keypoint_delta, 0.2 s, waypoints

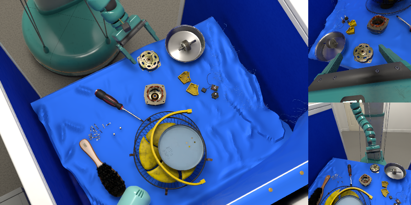R 1 1567 638, 61 59 -53, -68 5 -73, 110. Camera 1638, 2 96 27, 100 -2 0

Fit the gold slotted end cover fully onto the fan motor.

R496503499497507501502495496
